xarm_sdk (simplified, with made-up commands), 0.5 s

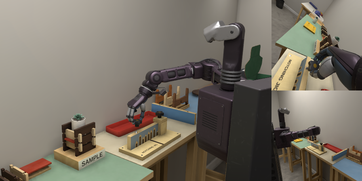R 445 111 137, 0 1 -100, -2 100 1, 27, tips 11 18 104, 20 60 105, 5 55 104, -9 36 47, -18 36 43. Base. Camera -636 802 641, 81 -51 -28, -53 -85 1
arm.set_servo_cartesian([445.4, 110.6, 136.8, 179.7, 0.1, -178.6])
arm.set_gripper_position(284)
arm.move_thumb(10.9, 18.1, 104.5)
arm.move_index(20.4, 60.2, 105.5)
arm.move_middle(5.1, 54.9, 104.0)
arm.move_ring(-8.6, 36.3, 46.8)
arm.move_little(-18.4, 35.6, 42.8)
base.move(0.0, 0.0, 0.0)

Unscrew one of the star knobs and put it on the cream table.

arm.set_servo_cartesian([463.1, 123.8, 130.2, 179.7, 0.0, -187.6])
arm.set_gripper_position(120)
arm.move_thumb(12.2, 28.5, 102.5)
arm.move_index(18.9, 50.4, 103.4)
arm.move_middle(5.1, 53.4, 103.3)
arm.move_ring(-8.9, 35.6, 47.2)
arm.move_little(-18.1, 35.6, 43.0)
